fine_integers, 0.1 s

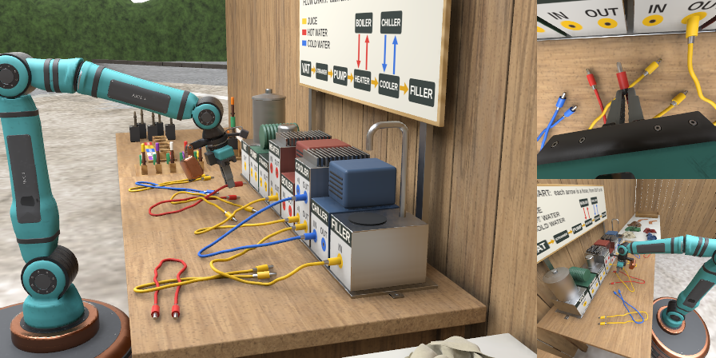R 596 -131 81, 27 4 -96, 12 -99 -1, 8. Base. Camera 144 -1854 536, 31 92 -24, 95 -32 -1
59558,-13058,8070,-30820,-1916,-4311,764,0,0,0

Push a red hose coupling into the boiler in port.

58999,-20378,9459,-30980,-440,-4735,28,15,3,4
